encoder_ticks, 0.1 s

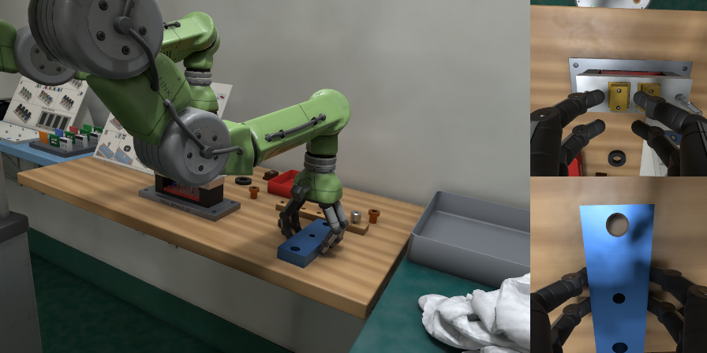R joints 24 -26 51 74 138 122 36, 392 -334 16, 0 0 -100, 21 98 0, 52, tips 19 -34 146, 18 34 146, -18 34 147, -18 -34 146. L joints -30 -7 72 41 52 -136 -19, 469 -26 137, -2 0 -100, 17 99 0, 30, tips 18 23 146, 18 -23 147, -18 -22 146, -18 23 146. Torso joints 759. Base. Camera -333 -485 388, 89 32 -32, 36 -93 7
2316,1757,2623,2891,3615,3441,2457,52,19,-34,146,18,34,146,-18,34,147,-18,-34,146,1710,1969,2868,2512,2635,499,1833,30,18,23,146,18,-23,147,-18,-22,146,-18,23,146,759,0,0,2048

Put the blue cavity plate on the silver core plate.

2316,1756,2624,2892,3614,3442,2457,36,19,2,132,18,-15,123,-18,-15,123,-18,14,123,1713,1966,2873,2513,2638,495,1833,30,18,23,146,18,-23,146,-18,-22,146,-18,23,146,759,0,0,2048
